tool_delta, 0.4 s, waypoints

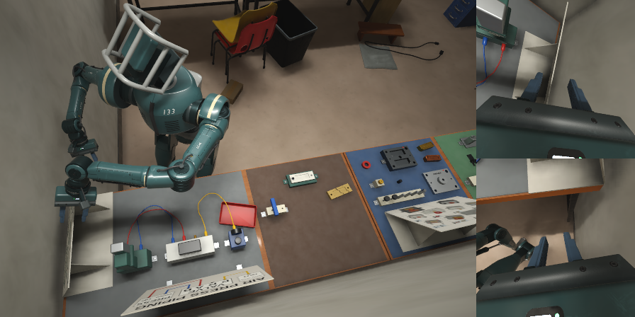R -639 1162 543, 17 86 -48, -94 -1 -35, 32. L -508 898 221, -33 78 -53, -85 -49 -18, 50. Base. Camera 1223, 5 89 46, 100 -5 0

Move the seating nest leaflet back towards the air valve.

R500500500 L485497517499500499500 B500500500
